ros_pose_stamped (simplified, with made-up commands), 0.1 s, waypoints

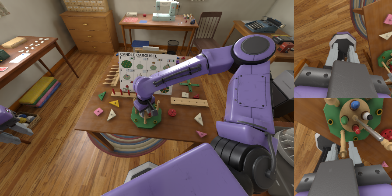R 395 -132 913, 0 0 -100, 28 -96 0, 30. L 403 329 1049, 0 0 -100, 50 -87 0, 27. Base. Camera 119 -29 1425, 56 -24 -79, -39 -92 0
right_pose: {position: {x: 0.3946, y: -0.1320, z: 0.9133}, orientation: {x: 0.990, y: 0.144, z: 0.002, w: 0.001}}
right_gripper: {position: 0.0300}
left_pose: {position: {x: 0.4026, y: 0.3293, z: 1.0495}, orientation: {x: -0.966, y: -0.258, z: 0.002, w: 0.000}}
left_gripper: {position: 0.0268}
base: {forward: 0.0000, left: 0.0000, turn_left: 0.000}

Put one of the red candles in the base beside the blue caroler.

right_pose: {position: {x: 0.3946, y: -0.1321, z: 0.9149}, orientation: {x: 0.990, y: 0.141, z: 0.003, w: -0.001}}
left_pose: {position: {x: 0.4027, y: 0.3285, z: 1.0496}, orientation: {x: -0.966, y: -0.258, z: 0.004, w: -0.002}}
base: {forward: -0.0011, left: 0.0000, turn_left: 0.001}
